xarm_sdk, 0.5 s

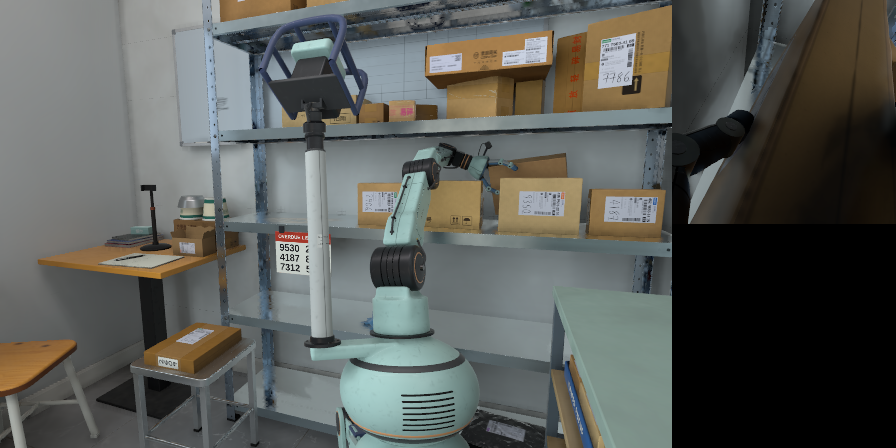R 419 -540 1099, -42 -83 -36, -81 52 -27, 87, tips 0 -31 151, 50 37 146, -50 35 147. Base. Camera -1049 277 1169, 98 -11 -15, -11 -99 -2
arm.set_servo_cartesian([419.2, -539.9, 1099.2, -143.3, -63.4, -156.5])
arm.set_gripper_position(518)
arm.move_thumb(0.0, -30.8, 151.4)
arm.move_index(49.9, 37.3, 146.5)
arm.move_middle(-49.5, 35.5, 146.6)
base.move(0.0, 0.0, 0.0)

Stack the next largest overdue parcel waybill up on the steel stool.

arm.set_servo_cartesian([428.3, -503.9, 1132.9, -110.1, -55.4, -191.8])
arm.set_gripper_position(431)
arm.move_thumb(0.0, 7.3, 133.8)
arm.move_index(34.4, 5.3, 144.5)
arm.move_middle(-39.7, 9.5, 145.7)
base.move(-0.2, 0.1, 0.0)
